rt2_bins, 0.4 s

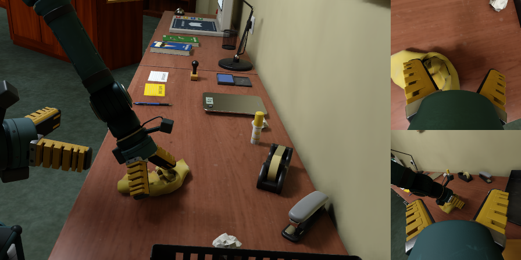R 545 -210 219, 78 62 -13, 61 -79 -8, 87. L 670 -71 43, 54 -22 -82, -38 -93 0, 87. Camera 711 -714 497, 4 89 -45, 100 0 8

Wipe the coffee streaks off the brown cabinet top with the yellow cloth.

0 128 128 128 128 128 128 1 100 140 183 130 132 127 2
